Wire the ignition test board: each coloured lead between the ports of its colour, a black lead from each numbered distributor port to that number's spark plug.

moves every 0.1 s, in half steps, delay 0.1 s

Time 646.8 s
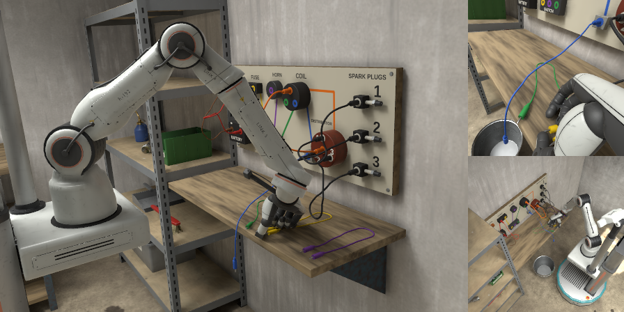C515 R513636544459589518540500592016t524540654i525593656m509562605r486557594l470556585e471497497

hold
hold
hold
hold
hold
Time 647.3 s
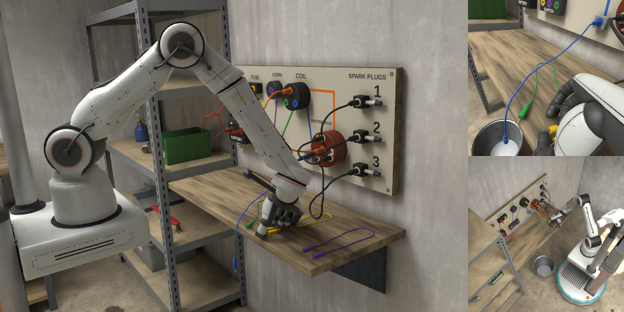C515 R513636544459589518540500592016t524540655i524593657m509562605r486557594l470556585e471497497

R506498501
R512498502
R517498494
R518500486
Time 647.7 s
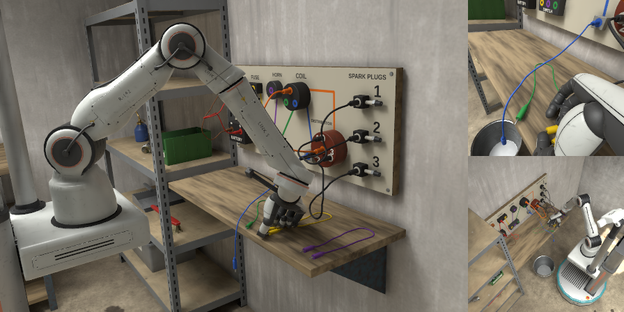C515 R515635545458589518540500592016t524540655i524593657m509562605r486557594l470556585e471497498

R518500484
R516500488
R511500495
R508500503
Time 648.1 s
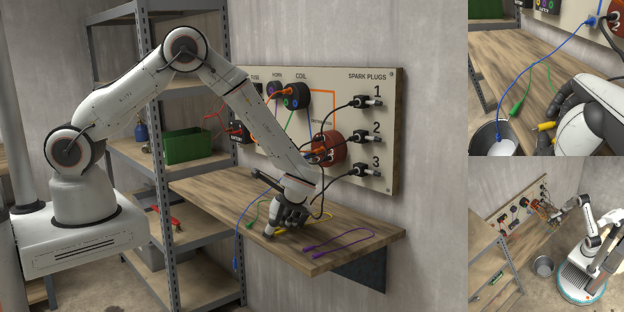C515 R518635542458589518540500592016t524540655i524593657m509562605r486557594l470556585e473499496

hold
hold
hold
Rt500505500i500495500
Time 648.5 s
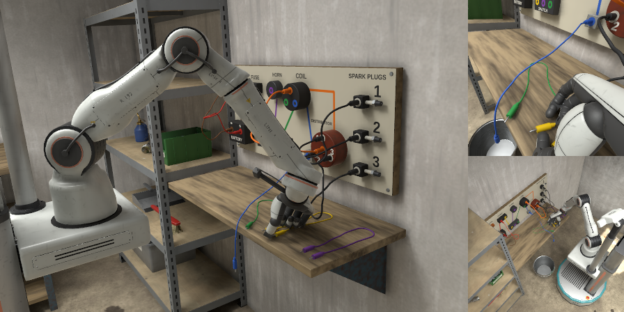C515 R519635543458589518540500592016t524540655i524593657m509562605r486557594l470556585e473499497

hold
Rt501504500i501495500
Rt501502500i501495500
Ri501495500
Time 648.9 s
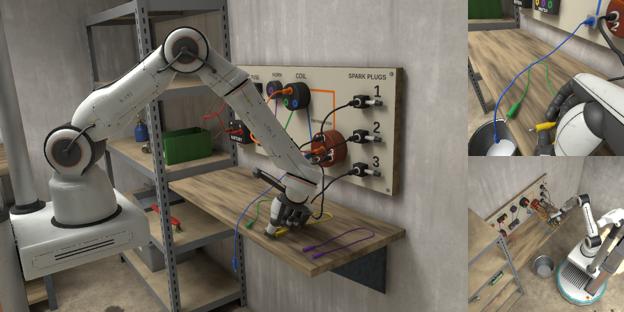C515 R519635543459589518540500592009t524545655i525588657m509562605r486557594l470556585e473499497

Rt500502500i500495500
Rt500503500i500495500
Rt500504500i501495500
Rt500504500i500500499
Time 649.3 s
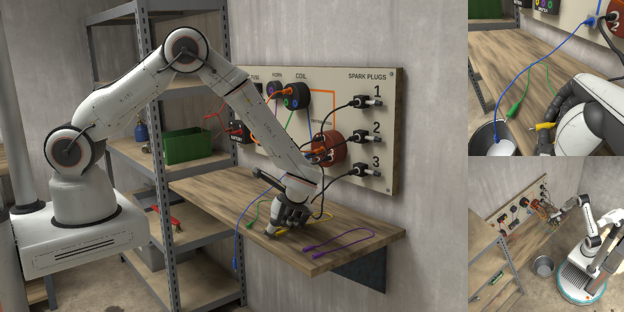C515 R519635543459589518540500592004t525547655i525583657m509562605r486557594l470556585e473499497

R498502498t500500499i500498499
Rt501509495i502490495m500500498r500500498l501500498
R498502498t502516491i503482491m500499495r500500496l501500496
R498502498r500500496l501501496
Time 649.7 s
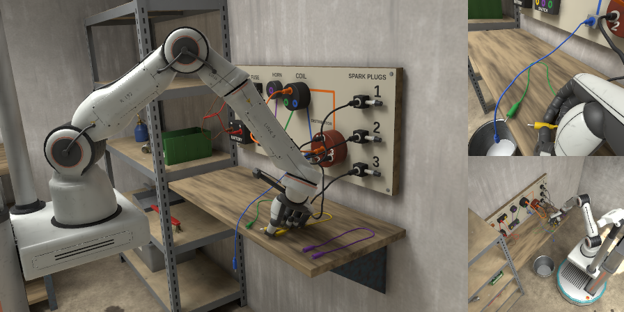C515 R519636543459589518540500592000t525551653i527578655m509562604r486557593l470556584e473499497

Rt501513494i502487493m500500495r500500496l501501496
Rt501511496i502490495m500500495r500500496l501501496
Rt501513495i503487494r500500496
Rt501516493i503484492m500500496r500501496l500501497
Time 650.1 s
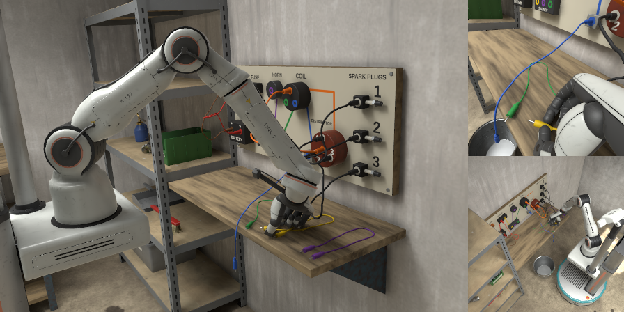C515 R519636543459589518540500592000t525551654i526578656m509562597r486557587l470557578e473499497

Rt502519491i504482490m500500496r500501496l500501497
Rt502523488i502479487m500500496r500501496l500501497
Rt503525486i504477485m500501496r499501496l500501497
Rt503526485i505476484l500501497
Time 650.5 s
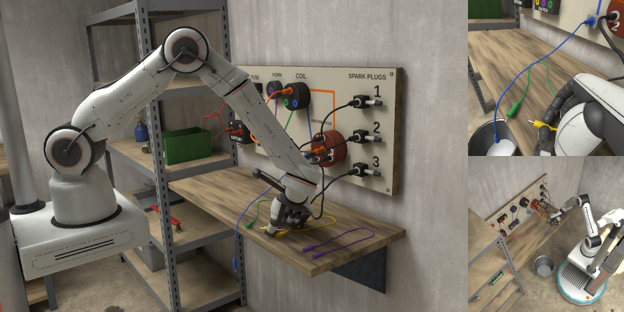C515 R519635543459589518540500592000t525551654i527577656m510562592r486558582l470558574e473499497

Rm500502498r499502498
Rm500502498l500501499
hold
Rr500502499
R498490498
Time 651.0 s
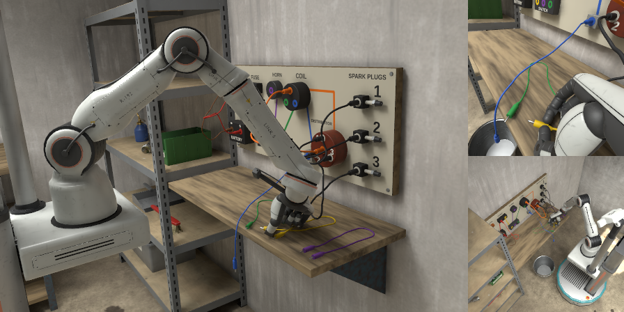C515 R519635543459589518540500592000t525551654i527577656m509564589r486560580l469559572e473499497

R498470498
R495448493t502523488i504479487m500500499r500501499l500500499
R488430486t502519491i503482490m500501497r499501497l500501498
R472422470500498500500t501514493i502486492
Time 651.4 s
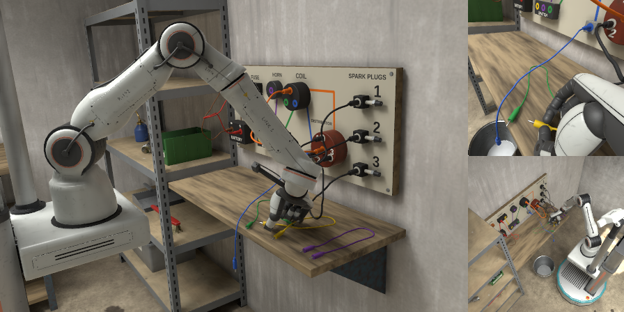C515 R518630543459589518540500592000t525551655i527577657m509564589r486561579l469560572e470495497

R452426453500494498500t502516492i503484491m500500499r499501499
R446420448503488494500t502519490i504482489m500499502r500500501l501499501
R455410458503480490500t502521488i504480487
R469400472502474486500t503524486i505477485
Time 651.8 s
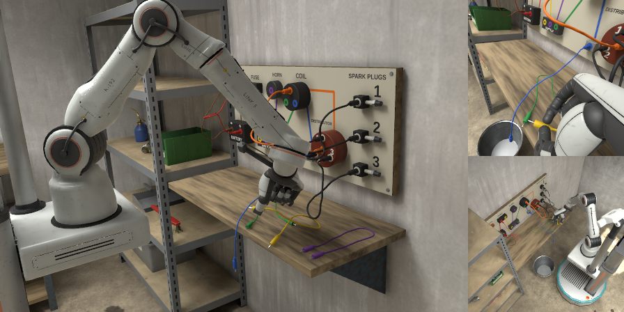C515 R510613535461591517536498593000t525552655i526577657m510565587r485562578l468560571e457482493

R480396481500470484500t504527485i506474483
R485398488500468482500
R487404490502466482500
R489402488502466482500
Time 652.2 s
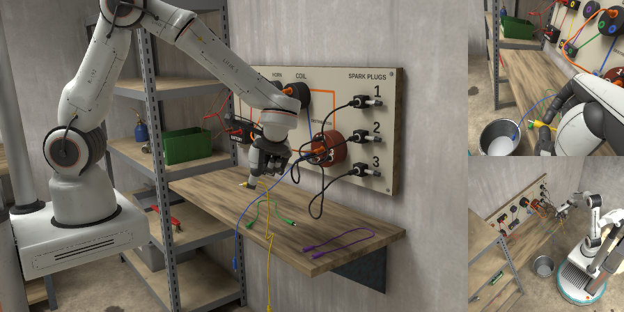C515 R506592530471595511516494598000t525551655i526577657m509564588r486561579l468560571e441472493

R489402488502466482500
R487400488502466482500
R487400488502466482500
R489400490502466482500
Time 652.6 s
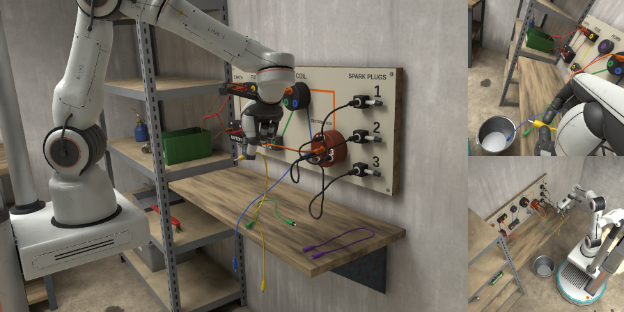C515 R504571528484599507491492599000t525551656i526577658m509564588r486561579l468560571e429467495

R489406494502468482500
R486404500502468482500
R483404504502466482500
R485406508502466482500
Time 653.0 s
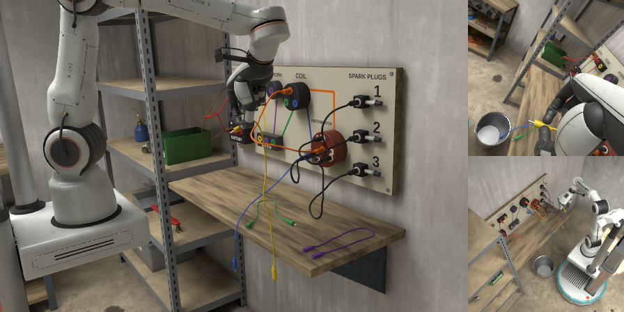C515 R502550527498600506466494594000t525551656i526577658m509564588r486561579l468560571e418464496

R485406508502468482500
R485404510502468482500
R485402510502466482500
R485402508503466480500
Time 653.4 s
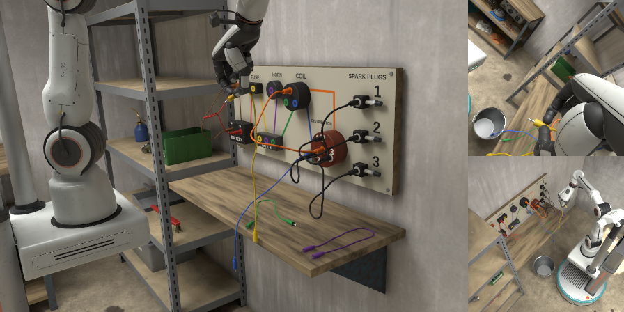C515 R499529530512599508444500583000t525552655i526577657m509564588r486561579l468560571e411463497

R483406508503468480500
R482418512502468482500
R479434519502468482500
R472460531502466482500
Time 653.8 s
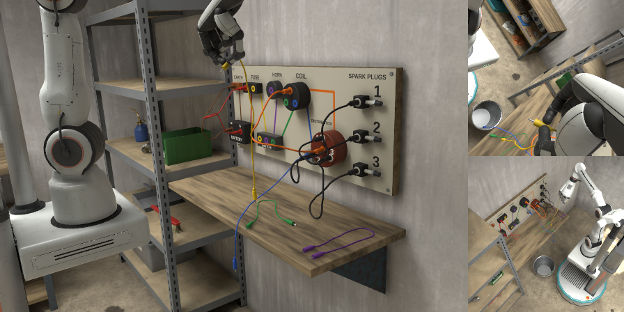C515 R495509532525596514427509567000t525552655i526577657m509564588r486561579l468560571e406462497

R464494542503468480500
R459520553503468480500
R451538562503468480500
R449546564503468480500
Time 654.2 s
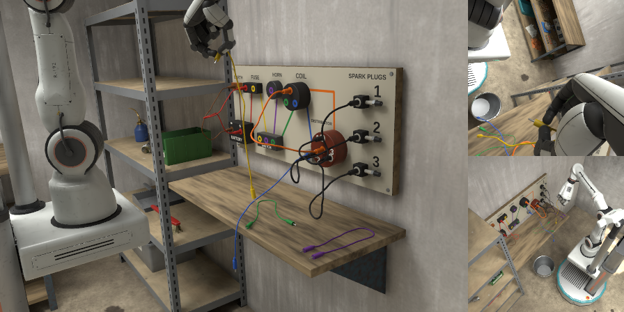C515 R489506542534591522415520548000t525552655i526577657m509564588r486561579l468560571e398462496

R447548564503468480500
R449548562505468480500
R449548562505466480500
R449548562505466480500
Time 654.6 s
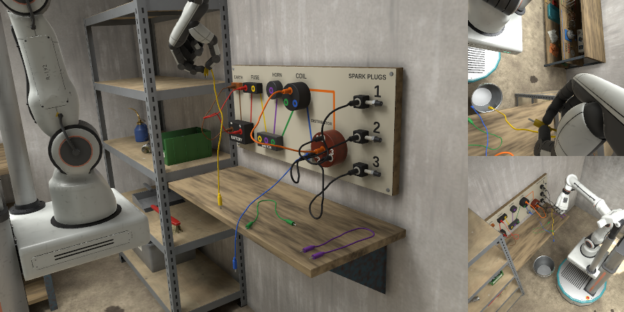C515 R478516557542585532410534527000t525552655i526577657m509564588r486561579l468560571e388463491

R451548562505468480500
R454550560505468480500
R456556559505466480500
R462562557504468482500
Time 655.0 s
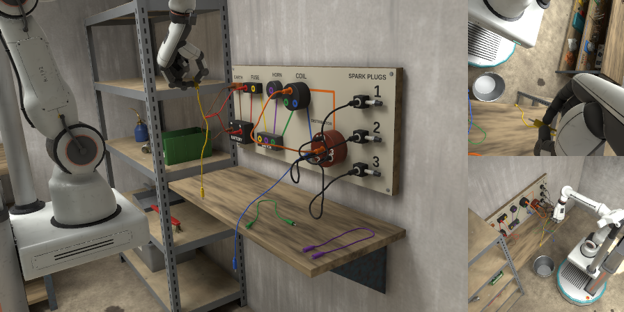C515 R468527572545577544412548506000t525552655i526577657m509564588r486561579l468560571e383465485

R469570554504468482500
R471574553503466480500
R473576551503466480500
R475576549505468480500
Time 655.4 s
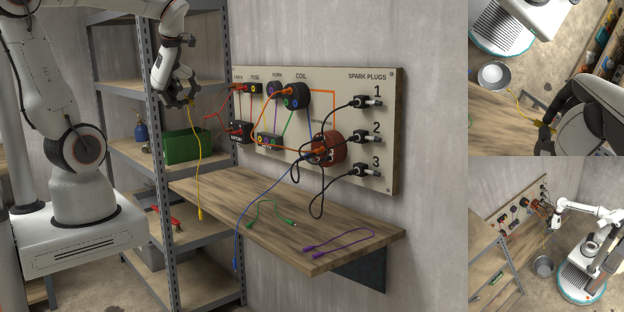C515 R461541585544570556422560486000t525552655i526577657m509564588r486561579l468560571e386465481

R478574547505468480500
R477576549505466480500
R479572550505468480500
R489572549503468480500
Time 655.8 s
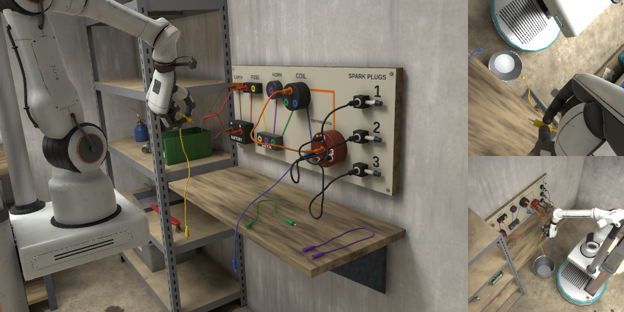C515 R456557597539562568437572470000t525552655i526577657m509564588r486561579l468560571e392464484

R504568549503468480500
R524564550503468480500
R540556548502470482500
R552548545502472482500
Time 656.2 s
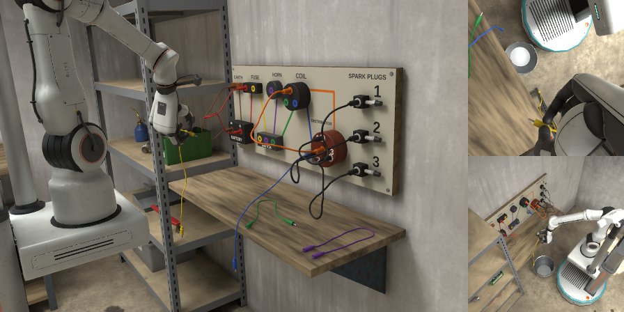C515 R456572609531556577458581459000t525552655i526577657m509564588r486561579l468560571e399462495

R557544542502474482500
R559544540502474482500
R561540542502474482500
R564536547503472480500
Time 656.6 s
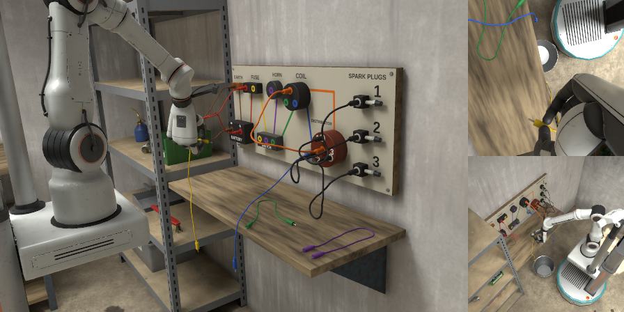C515 R467582620520551583478585453000t525552655i526577657m509564588r486561579l468560571e409464509

R568532551503472480500
R571528556503472480500
R573522558503472478500
R575518558505472478500
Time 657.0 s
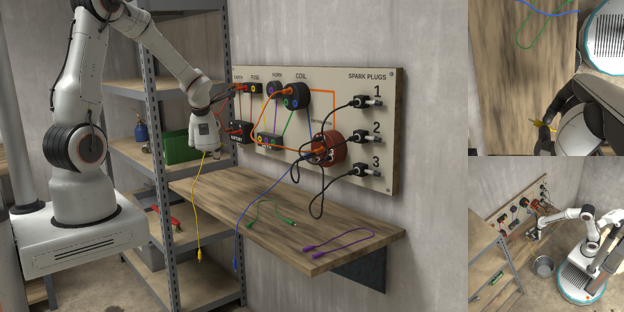C515 R480589632508548587501588452000t525552655i526577657m509564588r486561579l468560571e420468523

R571514554504474482500
R563510545502482486500
R552506533501492490500
R536502521
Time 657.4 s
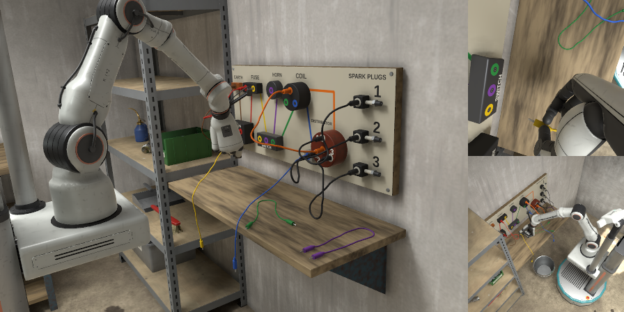C515 R494592645496546589522587456000t525552655i526577657m509564588r486561579l468560571e430476533

R519500509502500498500t503527484l501500501
hold
Rt502523487i505478485
R501498496500502500500t501519489i504482488m500501498r500501498l500501498
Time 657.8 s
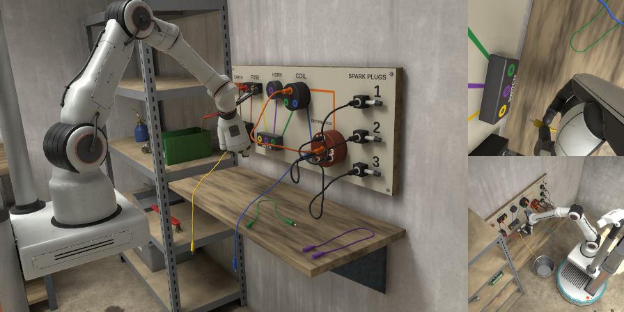C515 R498592648495546589525587457000t525552655i526577657m509564588r486561579l469560572e433478536

Rt500515492i503486491
Rt500513493i502487492m500500499r500501499l500500499
Ri503487492m500499501l501499501
R499500496
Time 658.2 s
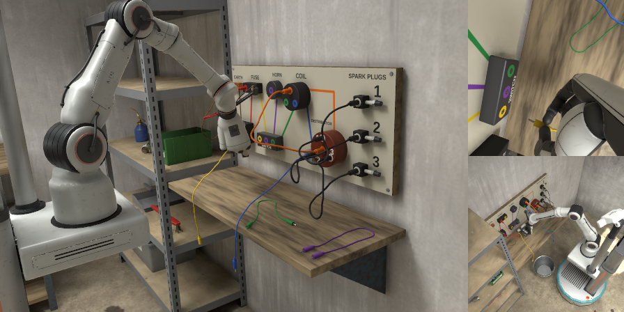C515 R498592648496546589524587457000t525552655i526577658m509565587r486562577l468561570e433478536

Rr500499501
hold
hold
hold
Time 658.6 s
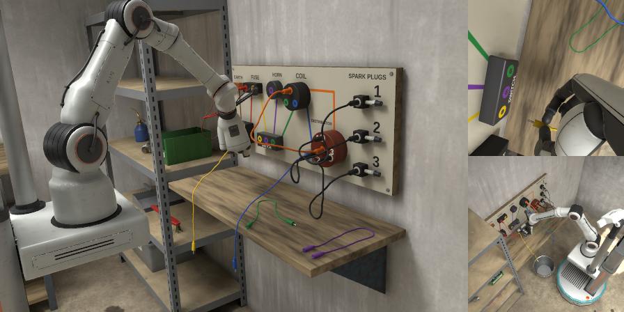C515 R498592648496546589524587457000t525552655i528577658m510564588r486561579l468560571e433478536

hold
hold
hold
hold
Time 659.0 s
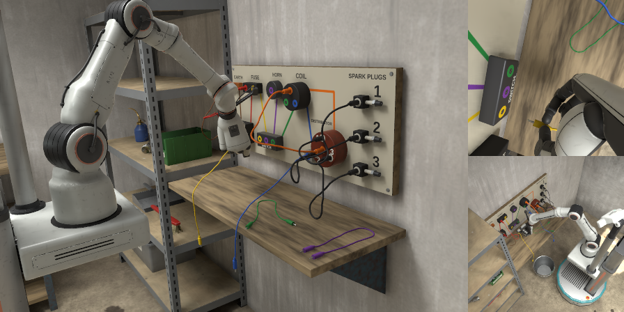C515 R498592648496546589524587457000t525552655i528577658m510564588r486561579l468559571e433478536

hold
hold
hold
hold
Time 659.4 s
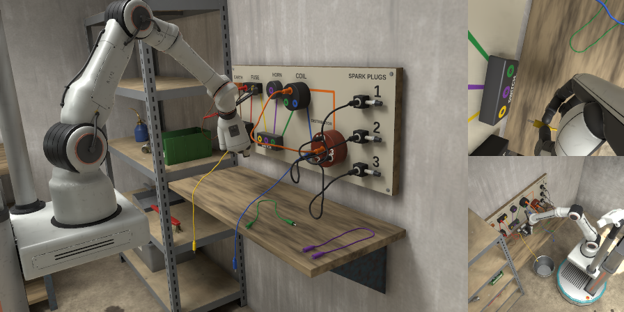C515 R498592648496546589524587457000t525552655i528577658m510564588r486561579l468559571e433478536

hold
hold
Rt502513493m500500501l501500501
hold
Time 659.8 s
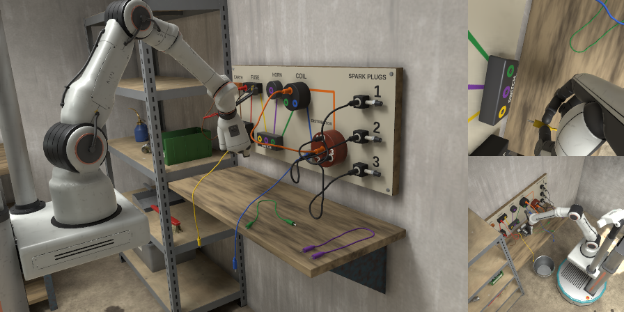C515 R498592648496546589524587457000t524552655i528577658m510564588r486561579l468559571e433478536

hold
hold
hold
hold
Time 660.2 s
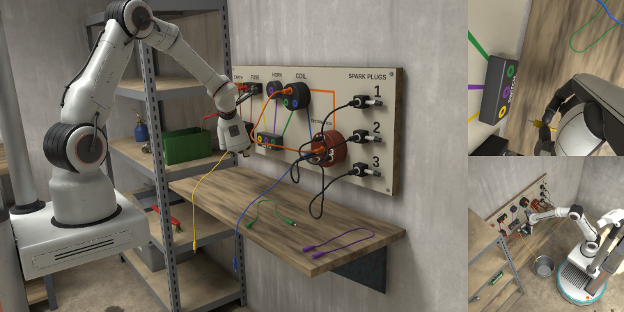C515 R498592648496546589524587457000t525552655i528577658m509564589r486561579l469559572e433478536

hold
hold
hold
hold
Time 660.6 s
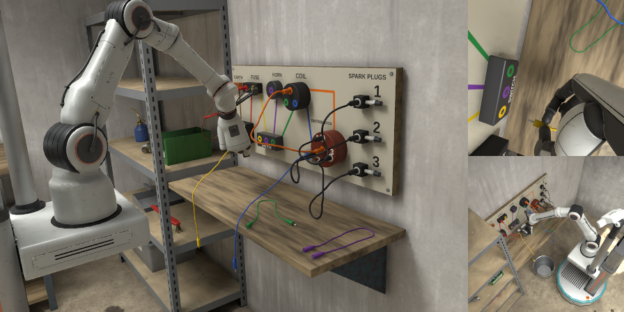C515 R498592648496546589524587457000t525552655i528577658m509564589r486561579l469559572e433478536

hold
hold
hold
hold
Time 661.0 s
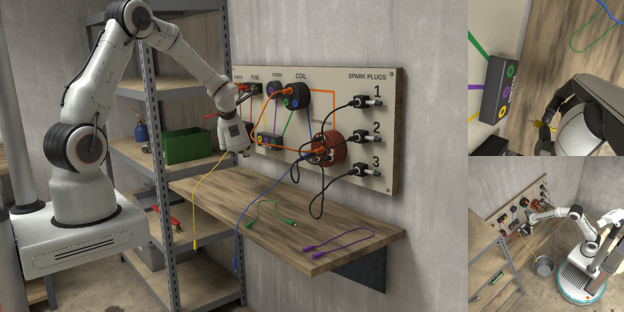C515 R498592648496546589524587457000t525552655i528577658m509564589r486561579l469559572e433478536

hold
hold
hold
hold
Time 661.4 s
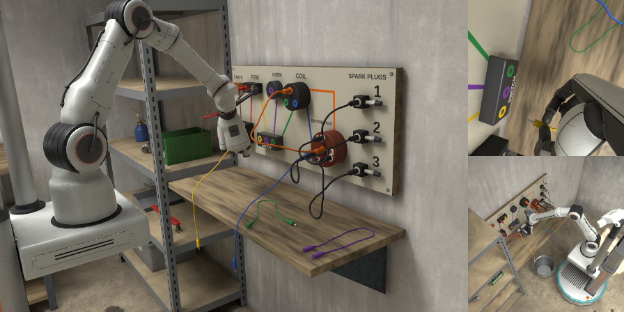C515 R498592648496546589524587457000t525552655i528577658m509564589r486561579l469559572e433478536

hold
hold
Rt503513493
hold
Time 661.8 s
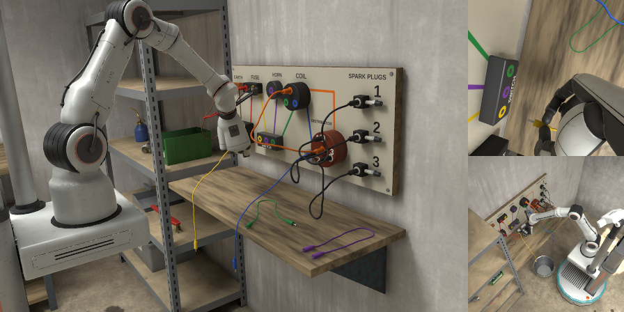C515 R498592648496546589524587457000t525552655i528577658m509564589r486561579l469559572e433478536

hold
hold
hold
hold
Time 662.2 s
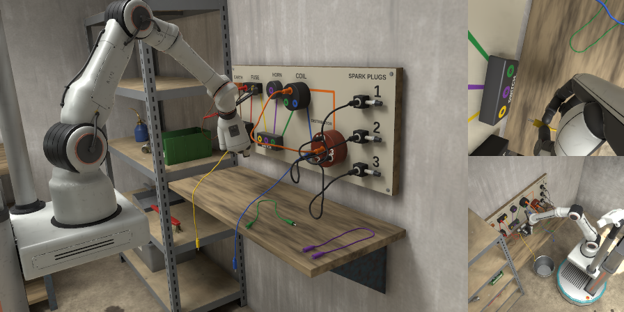C515 R498592648496546589524587457000t526552655i528577657m509564589r486561579l469559572e433478536

hold
hold
hold
hold
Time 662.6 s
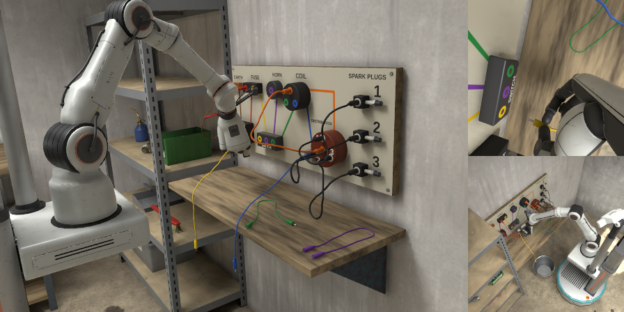C515 R498592648496546589524587457000t526552655i528577657m509564589r486561579l469559572e433478536

hold
hold
hold
hold
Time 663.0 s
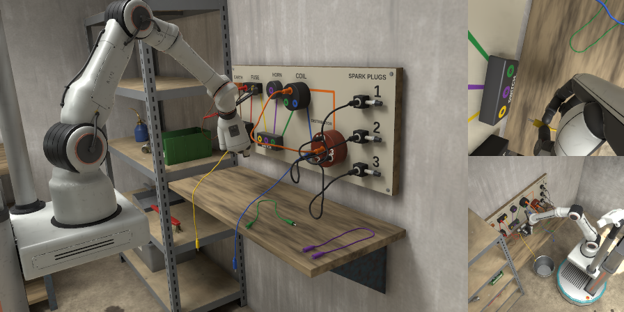C515 R498592648496546589524587457000t526552655i528577657m509564589r486561579l469559572e433478536

hold
hold
hold
hold
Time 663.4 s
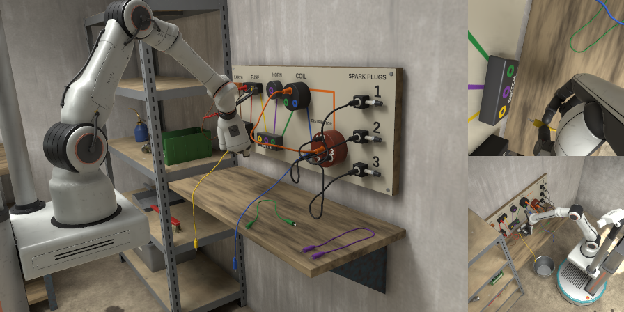C515 R498592648496546589524587457000t526552655i528577657m509564589r486561579l469559572e433478536

hold
hold
hold
hold
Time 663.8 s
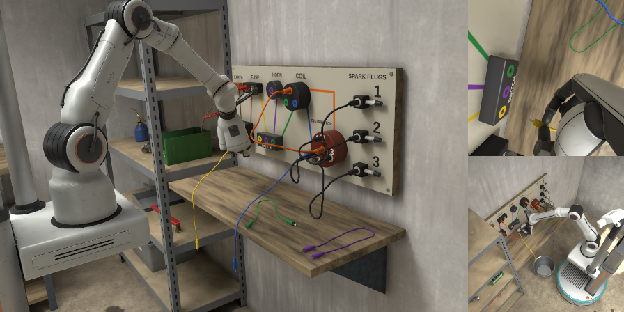C515 R498592648496546589524587457000t526552655i528577657m509564589r486561579l469559572e433478536

hold
hold
hold
hold
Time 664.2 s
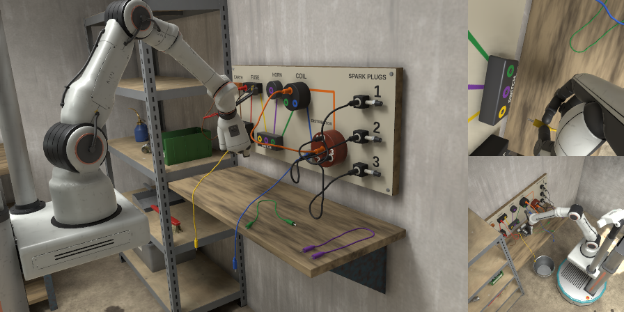C515 R498592648496546589524587457000t526552655i528577657m509564589r486561579l469559572e433478536

hold
R502498498
R517498508502498498500
R534498517503494496500
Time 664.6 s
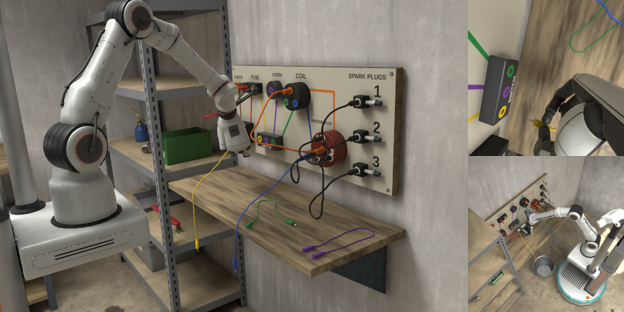C515 R498592648496546589524587457000t526552655i528577657m509564589r486561579l469559572e433478536

R542500520503494496500
R538500517503494496500
R526500514503496496500t503515493i501486492
R517498506501498496500
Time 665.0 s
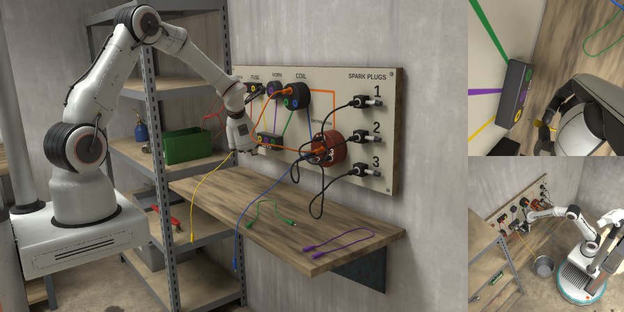C515 R506592653493544589528587459000t526552655i528577657m509564589r486561579l469559572e438483539

R508498501
Ri503487492
R499500496502500500500
hold
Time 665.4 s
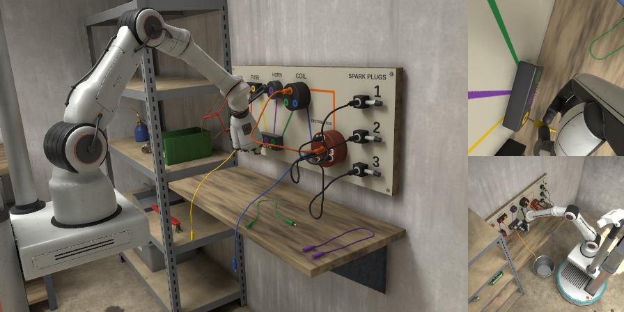C515 R509592655493545589530586459000t526551656i526577657m510564589r486561579l469559572e439484540

R499498496
hold
hold
hold
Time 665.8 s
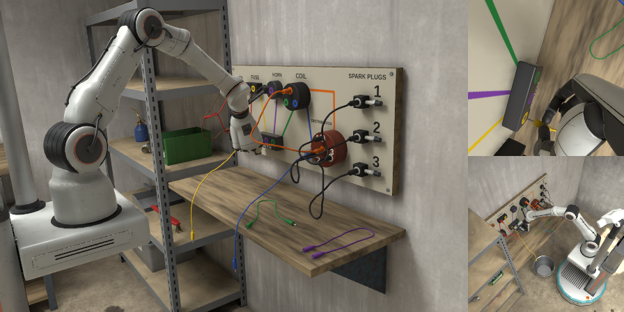C515 R509592654493544590530587460000t526552655i527577658m510564589r486561579l469559572e439484540

R498496498
hold
hold
hold
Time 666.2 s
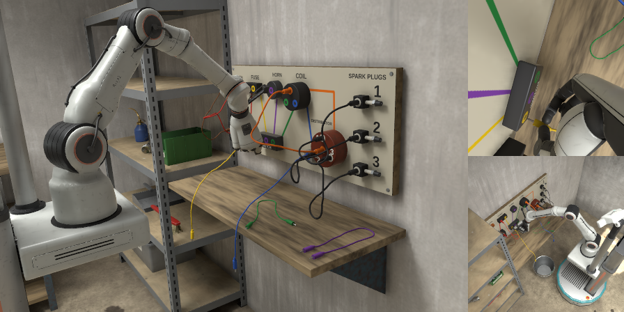C515 R508592654493544590530587460000t526552655i527577658m510564589r486561579l469559572e439484540

R501500496
hold
hold
hold
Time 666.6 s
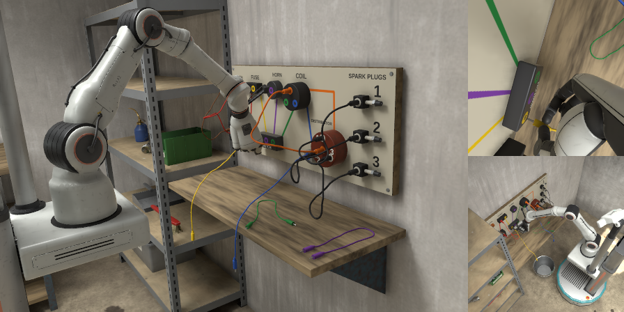C515 R509592654493544590530587460000t526552655i527577658m510564589r486561579l469559572e439484540

hold
hold
hold
R502498498
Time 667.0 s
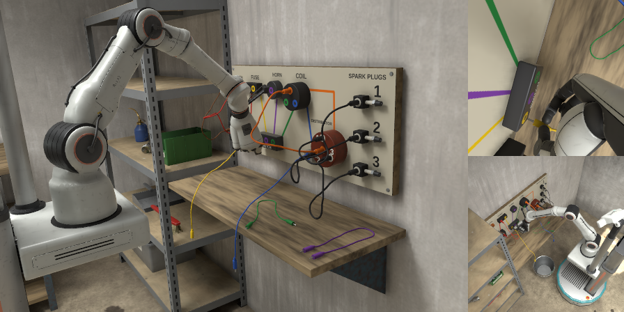C515 R509592654493544590530587460000t526552655i527577658m510564589r486561579l469559572e439484540

R506500501
R508500501
R506500501
hold
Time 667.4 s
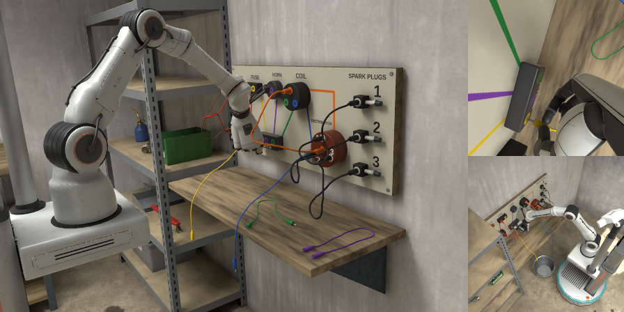C515 R510592655493544590530587460000t526552655i527577658m510564589r486561579l469559572e440485541

R504498501
R506498501t503518491i502484490
R506498501t504520489i503481488
R499498496t505524487i504478486
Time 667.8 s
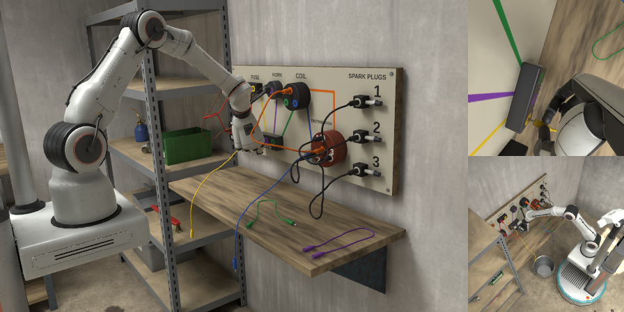C515 R510592655492544589530586460000t526552655i527577658m510564589r486561579l469559572e440485541

hold
Rt504524487i505479486
hold
hold
